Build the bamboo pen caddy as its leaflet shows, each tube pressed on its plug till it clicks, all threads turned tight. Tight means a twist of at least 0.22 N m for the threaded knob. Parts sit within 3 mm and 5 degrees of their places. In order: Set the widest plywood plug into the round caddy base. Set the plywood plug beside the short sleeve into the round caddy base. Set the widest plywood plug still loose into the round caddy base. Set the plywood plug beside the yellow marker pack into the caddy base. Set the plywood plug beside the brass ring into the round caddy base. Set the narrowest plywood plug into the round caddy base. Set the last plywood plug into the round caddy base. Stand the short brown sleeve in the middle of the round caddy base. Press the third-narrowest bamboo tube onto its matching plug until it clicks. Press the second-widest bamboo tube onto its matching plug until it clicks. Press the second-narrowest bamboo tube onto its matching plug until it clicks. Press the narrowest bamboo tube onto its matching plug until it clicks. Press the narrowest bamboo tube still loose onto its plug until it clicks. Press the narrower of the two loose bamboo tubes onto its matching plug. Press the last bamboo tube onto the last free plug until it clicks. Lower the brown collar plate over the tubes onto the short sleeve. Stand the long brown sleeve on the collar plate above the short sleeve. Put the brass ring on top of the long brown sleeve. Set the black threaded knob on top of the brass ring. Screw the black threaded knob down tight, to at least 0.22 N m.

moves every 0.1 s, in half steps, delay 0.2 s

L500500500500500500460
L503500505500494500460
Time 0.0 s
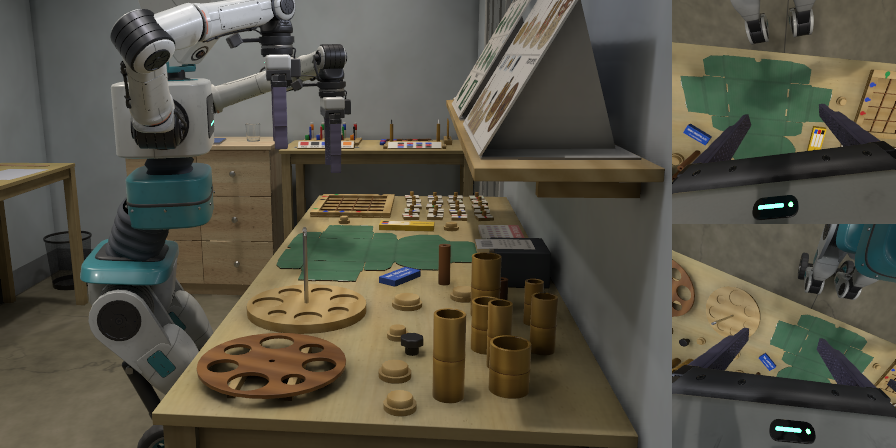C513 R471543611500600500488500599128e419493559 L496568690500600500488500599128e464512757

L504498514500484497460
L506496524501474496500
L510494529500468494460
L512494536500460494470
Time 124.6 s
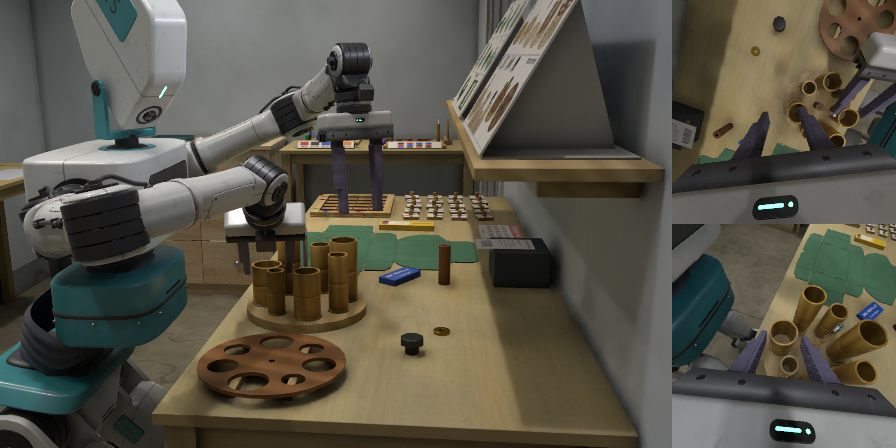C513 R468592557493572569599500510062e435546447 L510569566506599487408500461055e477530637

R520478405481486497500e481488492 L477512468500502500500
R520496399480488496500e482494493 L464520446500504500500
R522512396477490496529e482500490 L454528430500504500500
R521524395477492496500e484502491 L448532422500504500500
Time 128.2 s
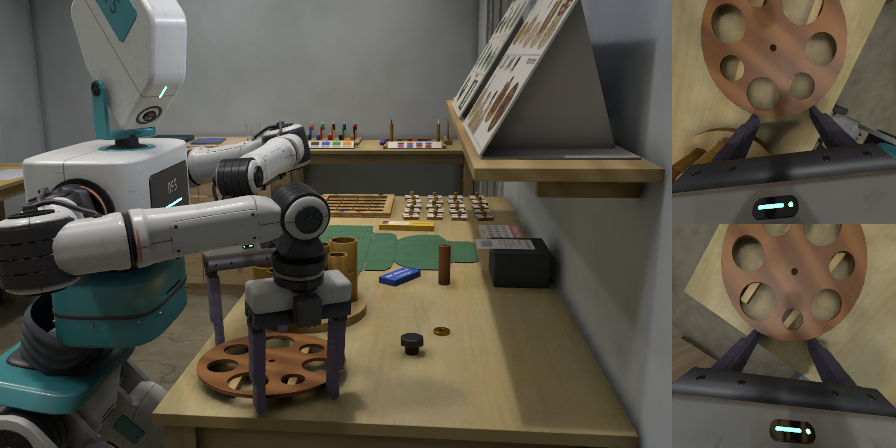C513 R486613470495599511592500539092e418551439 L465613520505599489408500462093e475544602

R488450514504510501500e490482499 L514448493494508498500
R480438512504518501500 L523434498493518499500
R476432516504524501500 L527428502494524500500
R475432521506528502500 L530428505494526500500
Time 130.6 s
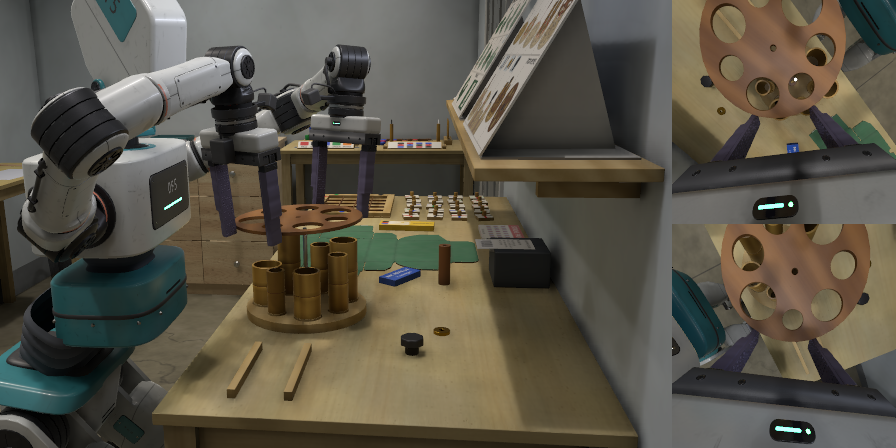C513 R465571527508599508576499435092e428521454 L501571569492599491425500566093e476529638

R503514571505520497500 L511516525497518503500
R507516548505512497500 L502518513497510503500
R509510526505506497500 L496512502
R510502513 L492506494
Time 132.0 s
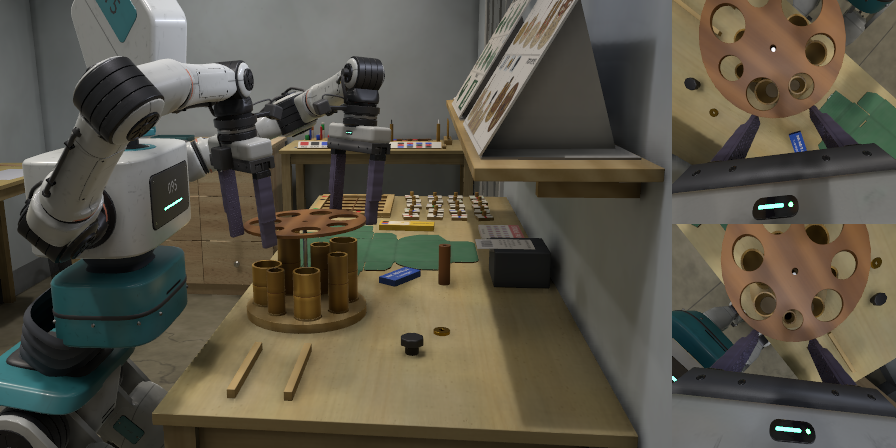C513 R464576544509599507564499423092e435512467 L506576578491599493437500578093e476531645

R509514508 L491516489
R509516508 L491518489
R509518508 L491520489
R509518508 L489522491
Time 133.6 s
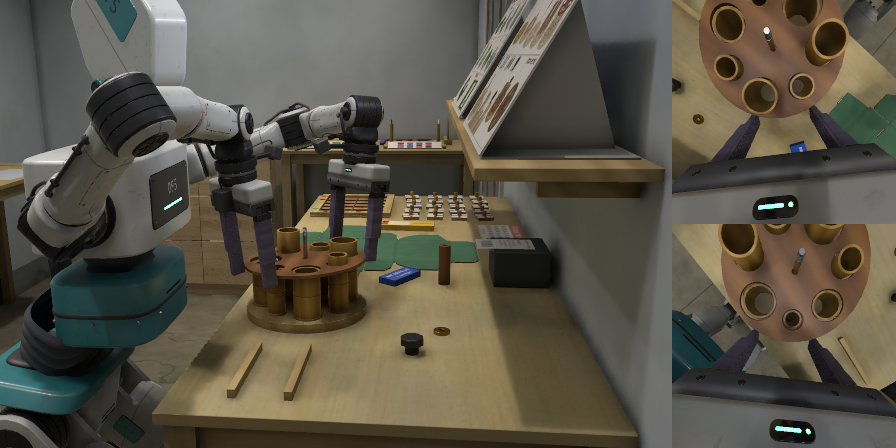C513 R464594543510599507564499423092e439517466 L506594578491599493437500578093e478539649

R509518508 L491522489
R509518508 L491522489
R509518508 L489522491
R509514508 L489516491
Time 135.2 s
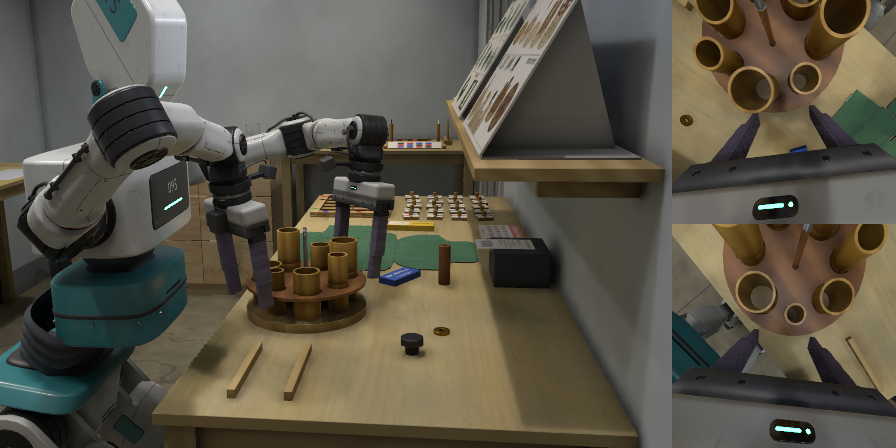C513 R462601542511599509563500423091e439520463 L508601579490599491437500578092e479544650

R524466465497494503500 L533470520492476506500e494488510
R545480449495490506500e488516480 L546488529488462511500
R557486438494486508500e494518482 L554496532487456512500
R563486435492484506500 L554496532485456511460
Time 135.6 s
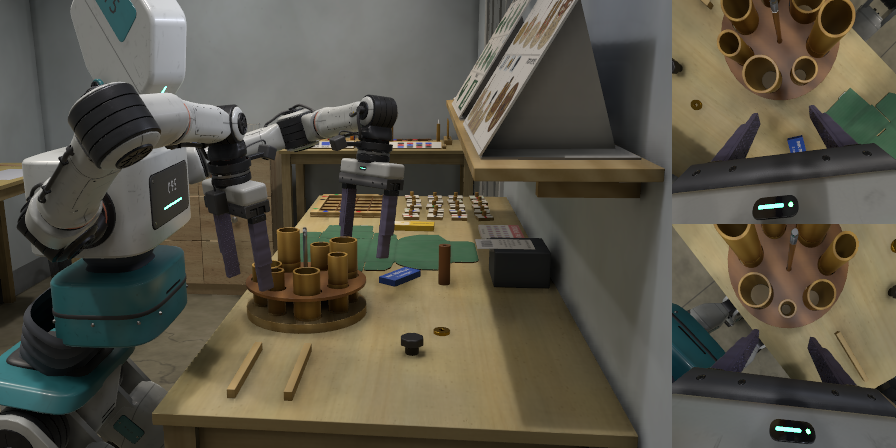C513 R463592537510599508565500424091e435520460 L513593582488598487430501571092e478540651

R564486431493486505500 L555494531485456508460
R562484432493486505500 L558494531484456507460
R557484438493486505500 L559492532482454506460
R551486446493488505500 L561492533481454504477
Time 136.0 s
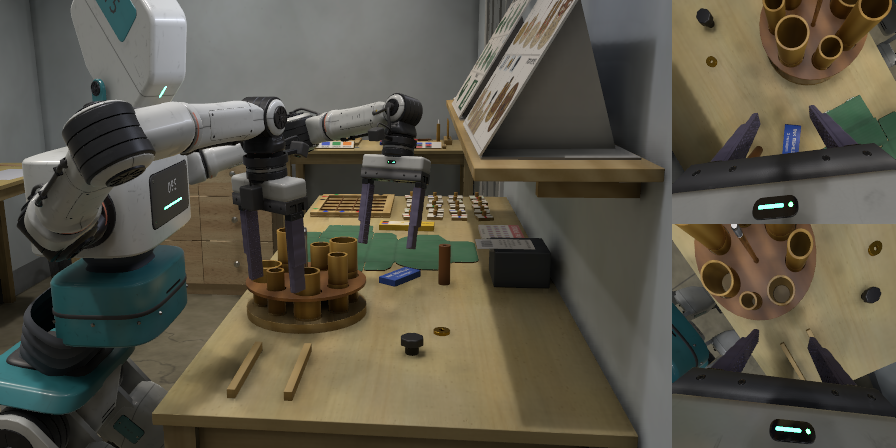C513 R477589523504600505573500432091e435525456 L525592590486595472410500543089e477543656

R536490460495492503500 L561494533482456503500
R523494475494494500500 L561492530483456501500
R512496489 L561492530483456499500
L556494529483460499500
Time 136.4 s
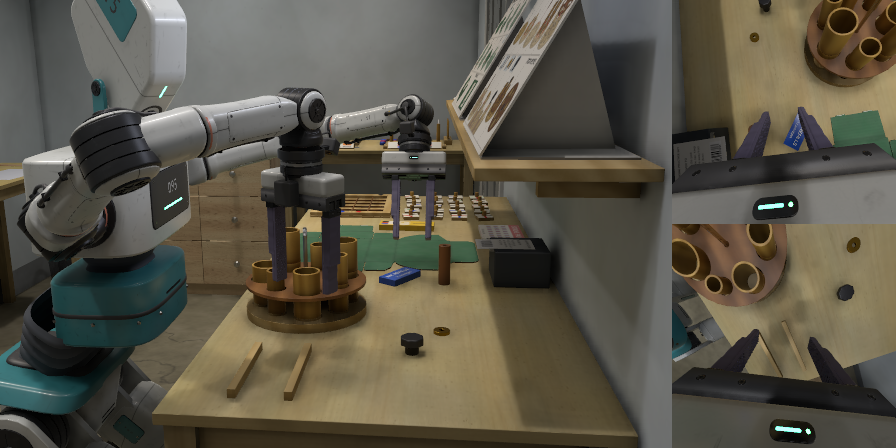C513 R488586511499600501579501438091e437527456 L538590597495589455400500510046e476546661

R500500500 L545496525486470498500
L531496516491478498500
L516498509497488497500
L506500502498496499500
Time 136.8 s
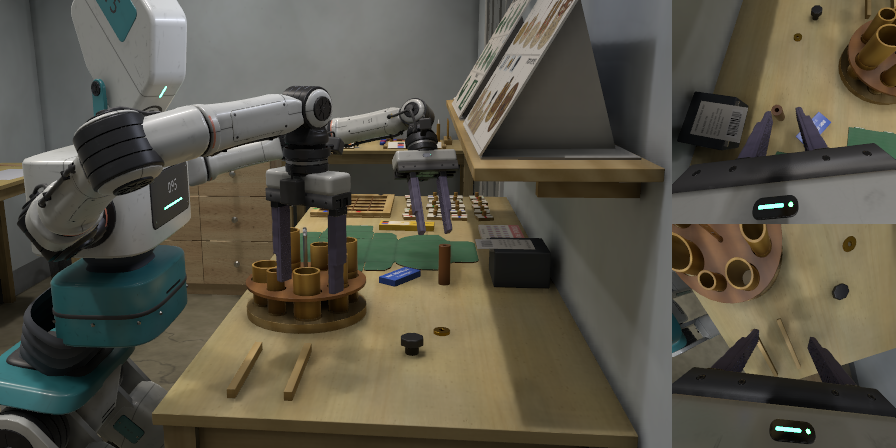C513 R489585510500600499580500440091e437527457 L550589603510583445402499480044e474549666

L502500501
hold
hold
L501514490
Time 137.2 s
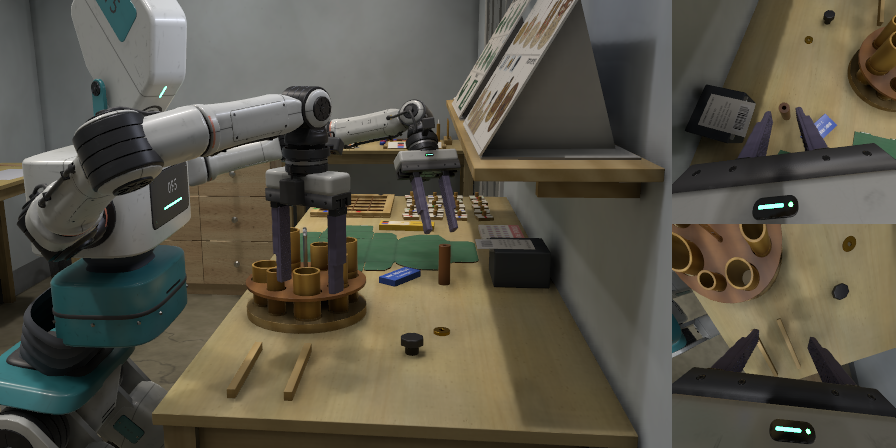C513 R489585510500600499580500440091e437527457 L552588604514582444403500475044e474549667

L504530480
L506542471
L506544471501498498500
L505536475
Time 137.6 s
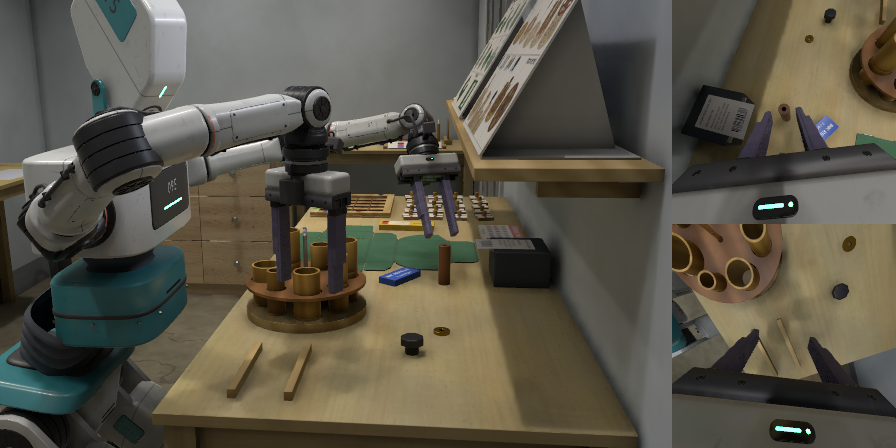C513 R489585510500600499580500440091e437527457 L553591602514582444403500475044e474551666

L504522485
L502512494
L501504498
hold
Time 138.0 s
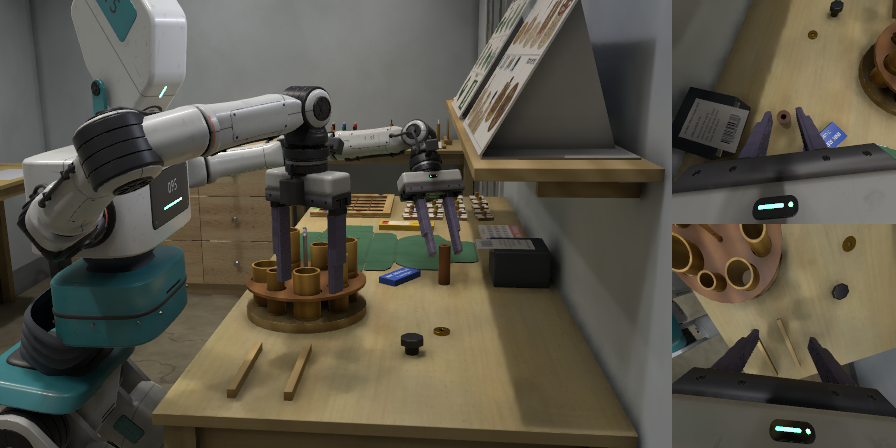C513 R489585510500600499580500440091e437527457 L554599597515582445403500474044e476554664

L500498500500500500467
hold
hold
hold
hold
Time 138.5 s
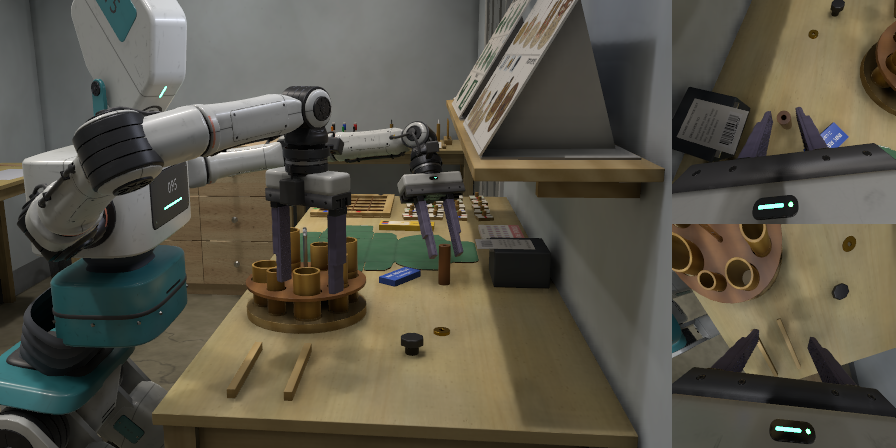C513 R489585510500600499580500440091e437527457 L554599597515582445403500474044e476554664

hold
L500498500
L497486500
L491470495
L470456485
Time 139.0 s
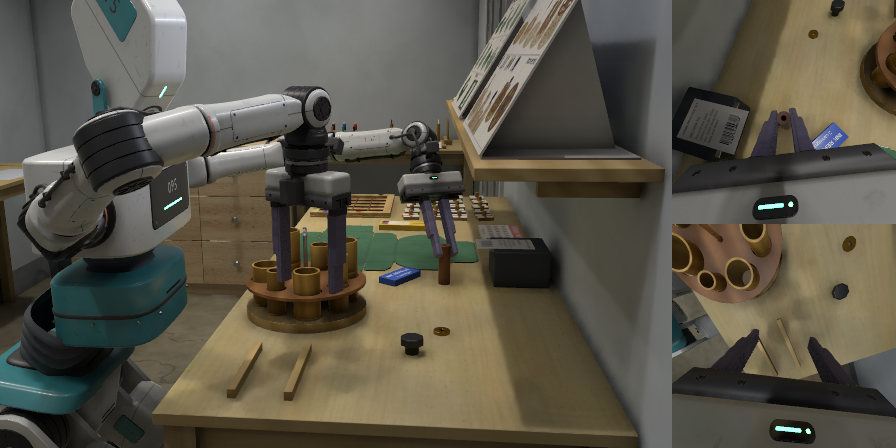C513 R489585510500600499580500440091e437527457 L554599597515582445403500474021e476554664

L448446475
L433444467e479470532
L424446462e478470529
L422448463e481472523
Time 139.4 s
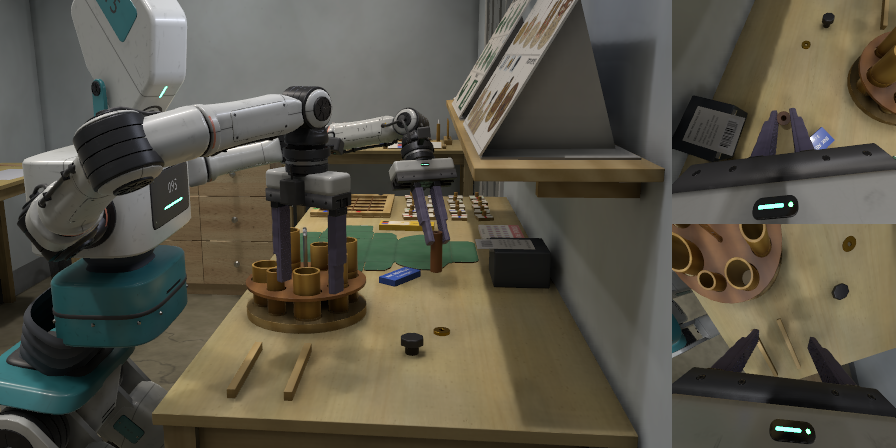C513 R489585510500600499580500440091e437527457 L548590594516582445403501474021e473550668

L422446463e483472517
L423446461e485472511
L424448460e485466506
L424450460
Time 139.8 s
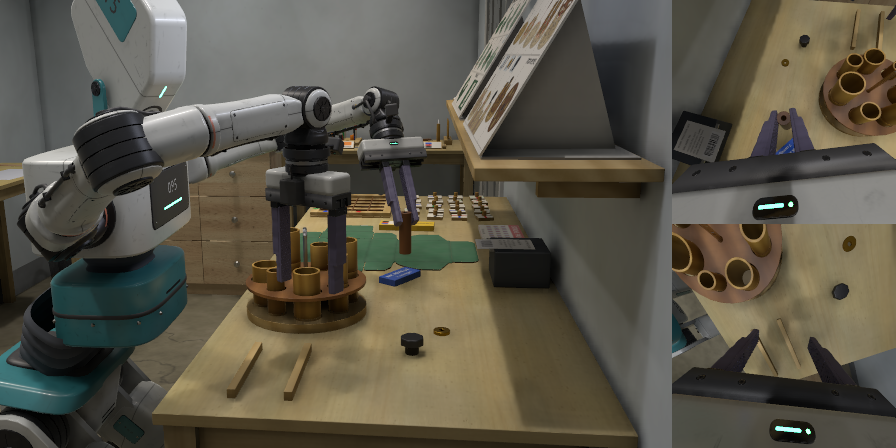C513 R489585510500600499580500440091e437527457 L531578586516582445404501474021e469543673

L423452458
L421454457
L421456454
L422458453
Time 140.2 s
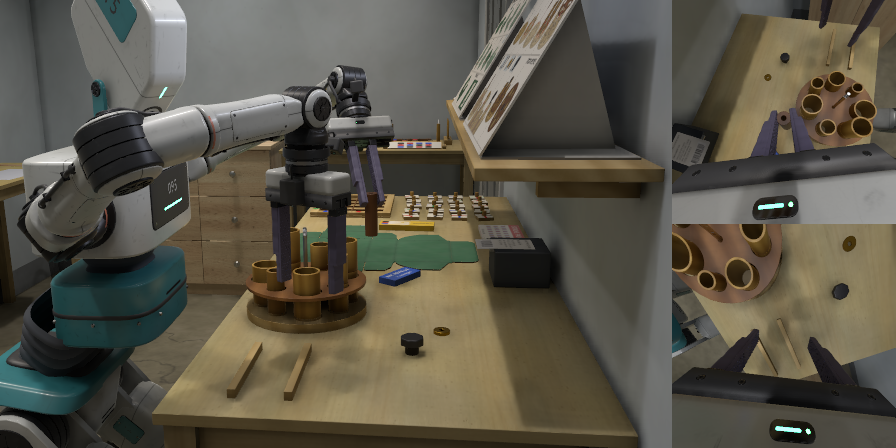C513 R489585510500600499580500440091e437527457 L514567576516582445404501474021e466536674

L422464453
L427470454
L434478457
L453496468
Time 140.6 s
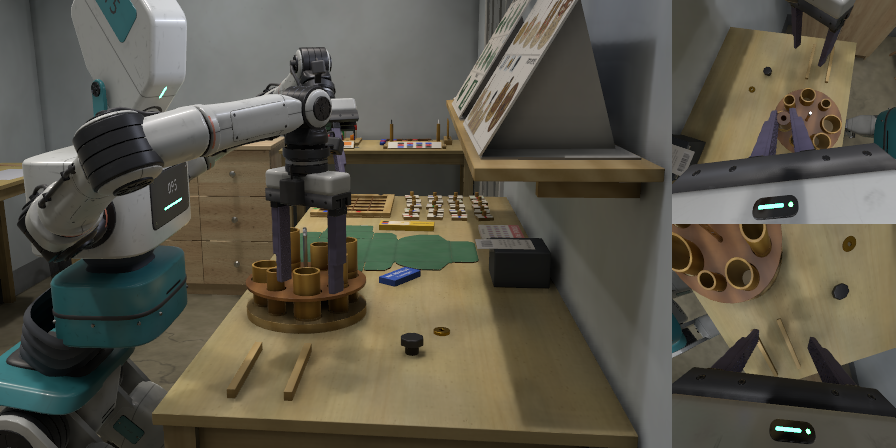C513 R489585510500600499580500440091e437527457 L497558566515582445404501474021e465528670

L473512482
L490514494
L497508497
hold
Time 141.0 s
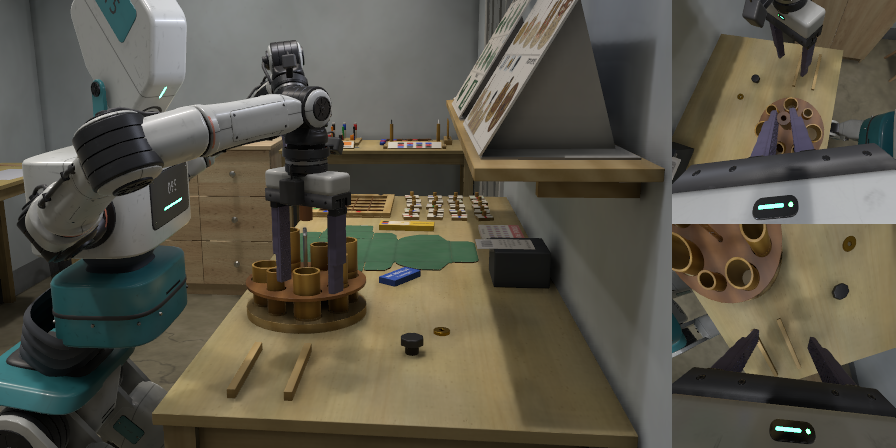C513 R489585510500600499580500440091e437527457 L486557559515582445403501474021e464524667

hold
hold
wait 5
L501504498e497496503
L501508498
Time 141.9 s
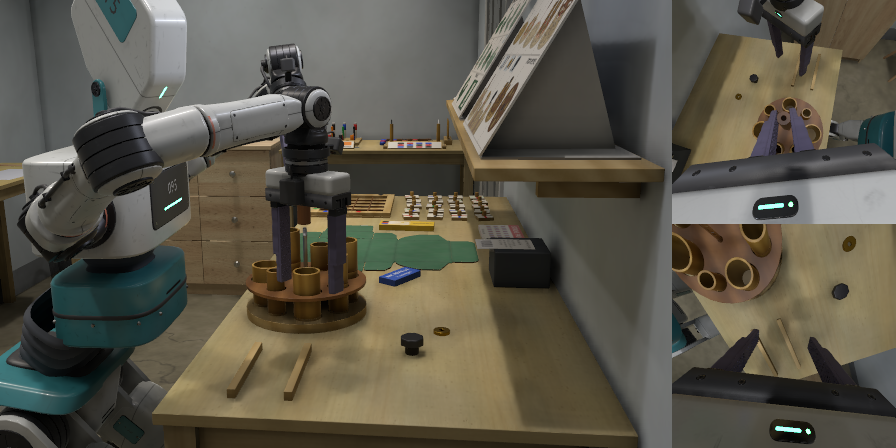C513 R489585510500600499580500440091e437527457 L485558559515582445403500474021e465525667

L500510500
L500510500
L500512500
L500514500
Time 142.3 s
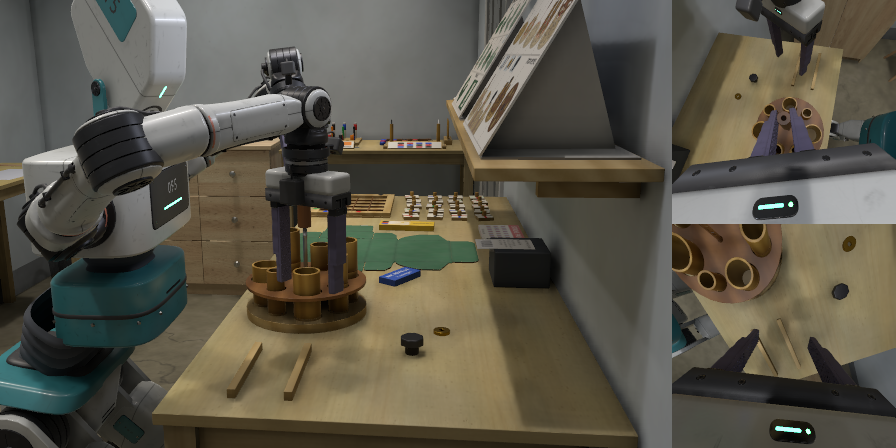C513 R489585510500600499580500440091e437527457 L486559558515582445403500474021e464524667

hold
L500502500
hold
hold
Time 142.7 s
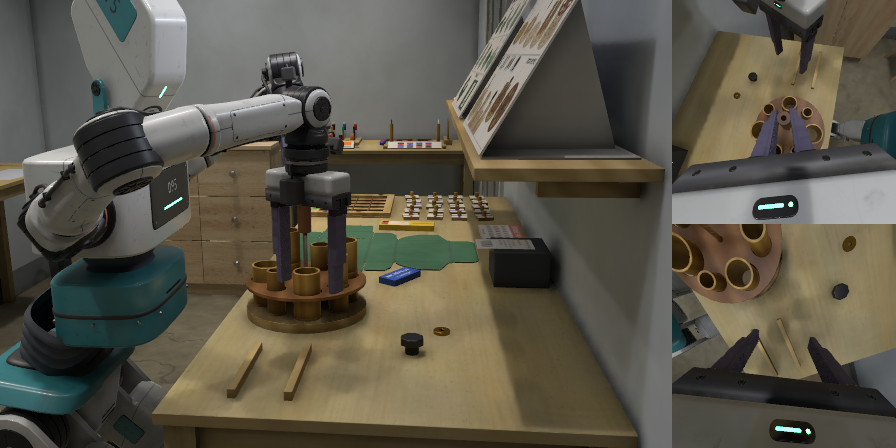C513 R489585510500600499580500440091e437527457 L486561558515582445403500474021e465525668

L500518500
L500538500
L500558500
L500570500
L500568500
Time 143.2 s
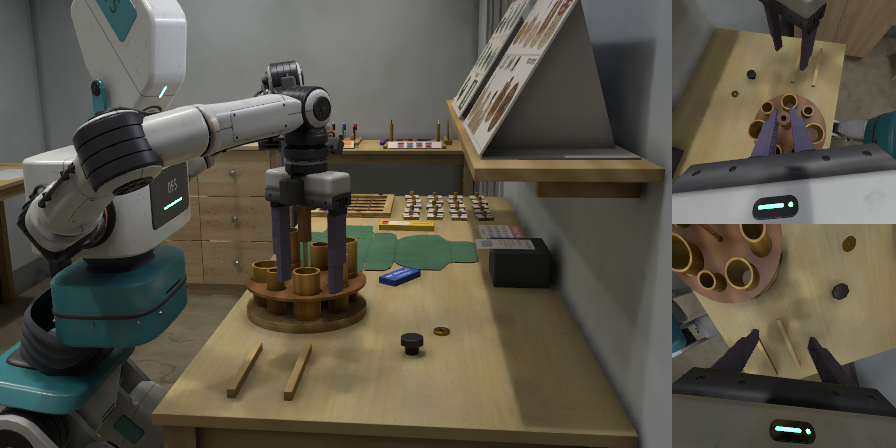C513 R489585510500600499580500440091e437527457 L486567558515582445403500474021e465527668

L500560500
L500542500498500499500e501512508
L500526500498500499510
L500510500
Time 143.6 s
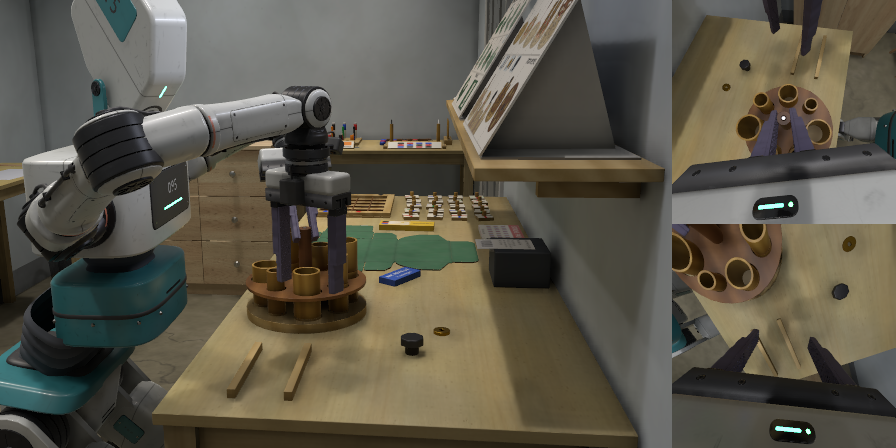C513 R489585510500600499580500440091e437527457 L485582558515582445403500474021e467533670

hold
hold
hold
L500500500
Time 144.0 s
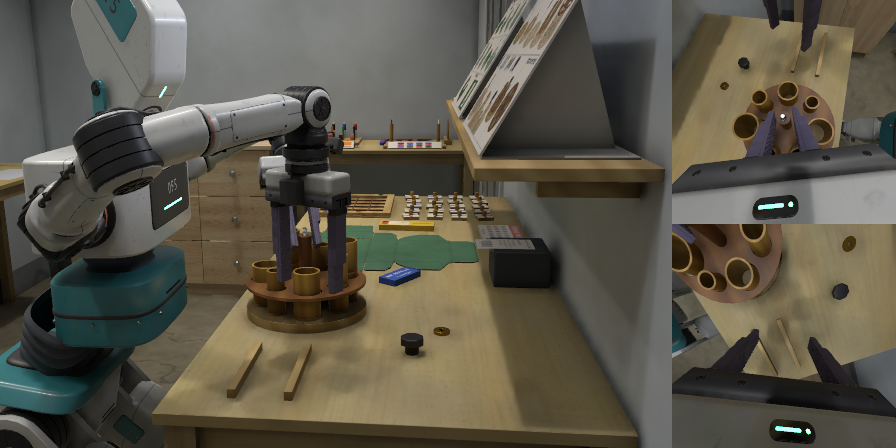C513 R489585510500600499580500440091e437527457 L486584558515582444403501474031e467534671

L499498502
L498488509
L497476516
L497464519
L500458516
L512454502
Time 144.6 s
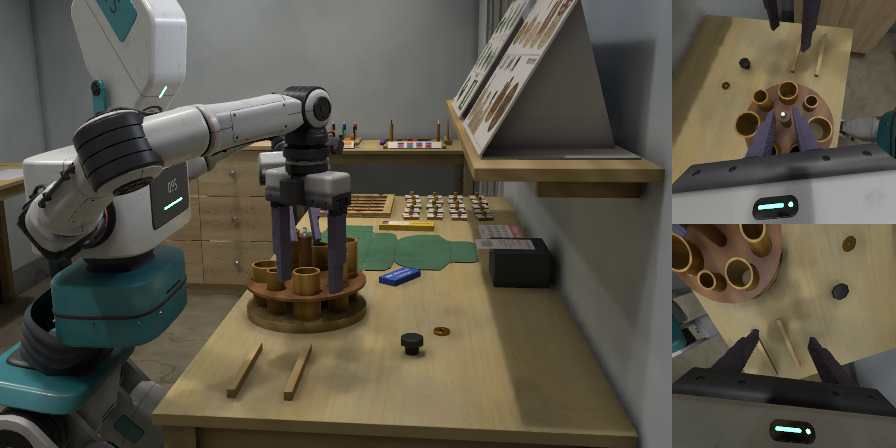C513 R489585510500600499580500440091e437527457 L485581560516581444403501474031e466533672

L529458488499500502517
L553480474499498502500
L573506470500496500500
L584526466501494498500e527506455
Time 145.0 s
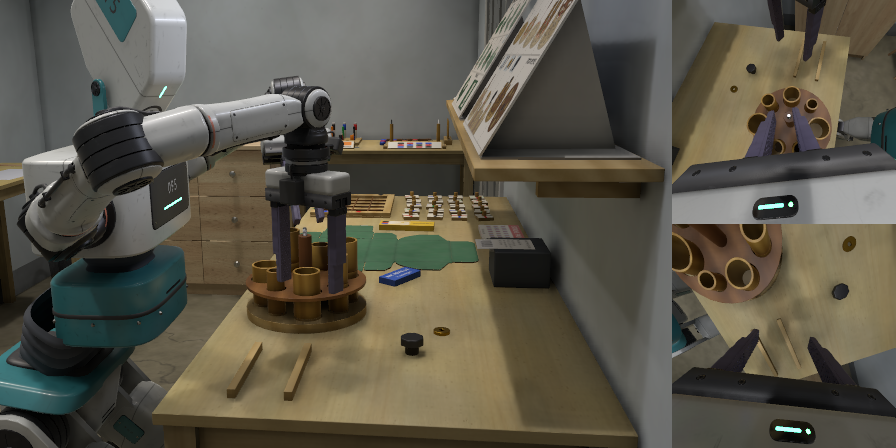C513 R489585510500600499580500440091e437527457 L488571561515581444403500474031e465531671

L587536466500492500500e527512455
L585546464500492500500e529522454
L581552463498492499500e527526452
L576556462498492499500e526526451
